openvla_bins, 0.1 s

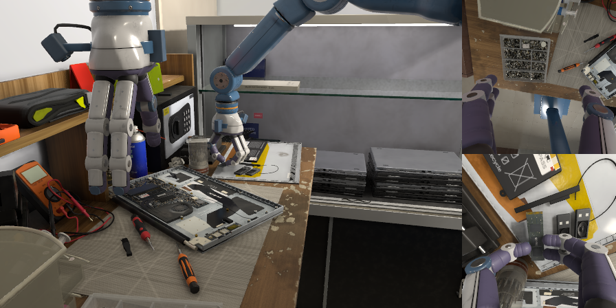R -10 27 1119, 1 95 31, 80 18 -58, 16, tips 0 -20 130, 12 13 131, -12 13 131. L -108 0 450, 1 95 32, 10 -32 94, 126, tips 0 75 145, 12 -74 147, -12 -74 147. Camera 1153, -1 -95 -32

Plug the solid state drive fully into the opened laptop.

131 122 124 128 128 128 2 128 128 128 128 128 128 128 128 128 128 128 128 128 128 128 255 128 128 128 128 128 128 128 128 128
